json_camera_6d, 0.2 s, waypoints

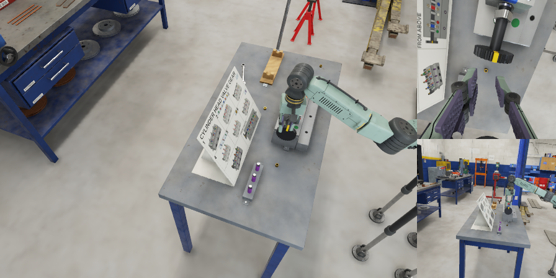R 301 -51 1150, 2 60 80, 99 11 -12, 28. Base. Camera 1107, -3 -60 -80
{"arm": {"position": [0.301, -0.051, 1.150], "rotation": [0.161, -0.792, 0.590, 0.987, 0.114, -0.115], "gripper": 0.028}, "base": [0.000, 0.000, 0.000]}

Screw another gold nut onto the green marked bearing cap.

{"arm": {"position": [0.293, -0.008, 1.144], "rotation": [-0.357, -0.737, 0.574, 0.934, -0.299, 0.197], "gripper": 0.028}, "base": [0.000, 0.000, 0.000]}
